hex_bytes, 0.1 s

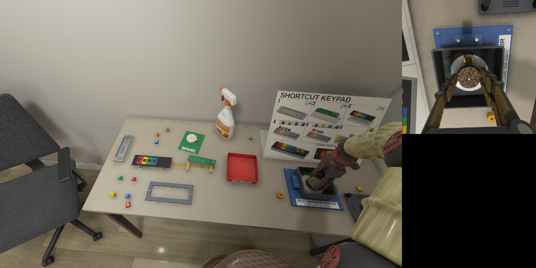R 556 822 385, 0 100 0, -9 1 -100, 54. Base. Camera 878, 0 77 64, 100 0 0

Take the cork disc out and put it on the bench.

8008007C1800800800A06800800800
